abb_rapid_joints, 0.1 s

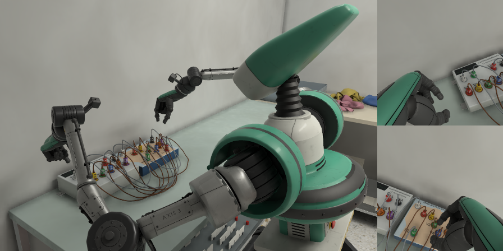R joints 129 50 -113 99 85 -52 64, 617 -152 1015, 4 31 -95, 100 -8 1, 11, tips 15 28 124, 15 65 125, 7 43 74, -10 40 66, -21 39 59. L joints 61 51 -24 98 61 -84 35, 603 280 1003, 3 -30 -95, -100 -8 -1, 11, tips 16 -28 124, 15 -66 125, 6 -43 74, -10 -40 66, -21 -39 60. Torso joints 196. Base. Camera -154 761 1419, 54 -77 -34, -82 -58 2
T_ROB_R: MoveAbsJ [129.2,50.1,-112.5,98.7,85.2,-52.0,63.6], vmax, fine, tool0;
T_ROB_R: g_MoveTo 11.1;
T_ROB_R: Set_thumb [15.4,28.1,124.2];
T_ROB_R: Set_index [15.2,65.4,125.5];
T_ROB_R: Set_middle [6.6,43.0,74.3];
T_ROB_R: Set_ring [-9.7,40.4,66.1];
T_ROB_R: Set_little [-21.3,39.2,59.4];
T_ROB_L: MoveAbsJ [61.2,51.0,-23.6,98.1,61.3,-83.8,35.0], vmax, fine, tool0;
T_ROB_L: g_MoveTo 11.0;
T_ROB_L: Set_thumb [15.6,-28.3,124.2];
T_ROB_L: Set_index [15.1,-65.5,125.4];
T_ROB_L: Set_middle [6.5,-43.1,74.2];
T_ROB_L: Set_ring [-10.0,-40.2,66.3];
T_ROB_L: Set_little [-21.1,-39.2,59.5];
Set_torso [196.3];
Set_base [0.0,0.0,0.0];

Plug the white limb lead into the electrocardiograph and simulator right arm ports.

T_ROB_R: MoveAbsJ [134.6,61.0,-112.8,110.1,87.0,-56.9,59.3], vmax, fine, tool0;
T_ROB_R: Set_thumb [15.4,27.8,124.2];
T_ROB_R: Set_index [15.0,65.6,125.4];
T_ROB_R: Set_middle [6.6,43.1,74.5];
T_ROB_R: Set_ring [-9.7,40.5,66.3];
T_ROB_R: Set_little [-20.7,38.6,59.5];
T_ROB_L: MoveAbsJ [55.8,59.8,-16.2,105.4,70.0,-86.4,32.6], vmax, fine, tool0;
T_ROB_L: g_MoveTo 10.5;
T_ROB_L: Set_thumb [15.6,-28.4,124.2];
T_ROB_L: Set_index [15.7,-65.4,125.3];
T_ROB_L: Set_middle [6.4,-43.2,74.4];
T_ROB_L: Set_ring [-10.0,-40.1,65.5];
T_ROB_L: Set_little [-21.6,-39.3,59.7];
